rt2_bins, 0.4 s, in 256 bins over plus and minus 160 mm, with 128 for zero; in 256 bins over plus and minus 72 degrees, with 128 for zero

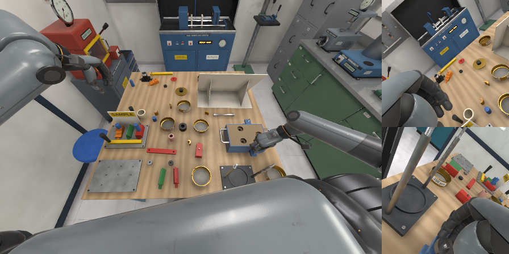R 316 -421 957, 0 1 -100, 8 100 1, 21, tips 16 28 123, 25 65 125, 6 66 124, -13 40 60. L 546 216 1286, 1 0 -100, -97 26 -1, 26, tips 16 -25 124, 25 -68 124, 6 -68 125, -13 -40 67. Base. Head -11 57. Camera 119 -14 1588, 54 -11 -84, -20 -98 0

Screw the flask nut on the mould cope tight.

0 129 128 128 128 129 59 189 127 117 130 128 134 130 128 135 130 128 128 130 128 128 128 128 128 128 185 128 128 128 128 128 128 128 128 128 128 128 128 128 128 128 128 128
